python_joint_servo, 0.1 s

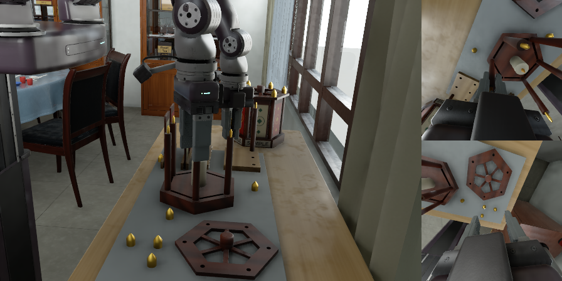R joints 14 41 13 106 0 19 -40, 432 -282 234, 1 0 -100, 44 -90 0, 58. L joints -21 53 28 68 -1 31 -48, 493 22 167, 1 0 -100, -94 -35 -1, 15. Torso joints 952. Base. Camera 497 -927 471, -5 94 -32, 100 7 4
right.servo_j([0.246, 0.718, 0.222, 1.853, 0.008, 0.339, -0.706])
right.gripper.move(0.058)
left.servo_j([-0.371, 0.921, 0.487, 1.181, -0.010, 0.546, -0.833])
left.gripper.move(0.015)
torso.move(0.952)
base.move(0.000, 0.000, 0.000)

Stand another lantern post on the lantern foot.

left.servo_j([-0.372, 0.924, 0.490, 1.180, -0.015, 0.537, -0.827])
left.gripper.move(0.007)
